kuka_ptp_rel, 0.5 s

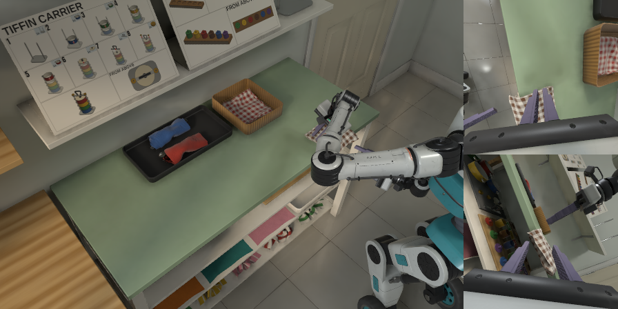R joints 29 -2 -103 84 -65 -66 -139, 373 225 779, 83 56 0, 29 -43 86, 61. L joints 65 72 -68 120 64 -80 -21, 472 344 842, 37 6 -93, 86 35 37, 12. Torso joints 292. Base. Camera -444 1046 1942, 63 -24 -74, -35 -94 0

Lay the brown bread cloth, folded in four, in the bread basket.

R: PTP_REL {A1 -1.08, A2 4.00, A3 2.91, A4 2.87, A5 -1.69, A6 2.28, A7 16.95}
L: PTP_REL {A1 -3.16, A2 5.35, A3 -0.60, A4 5.87, A5 -6.82, A6 7.55, A7 1.90}
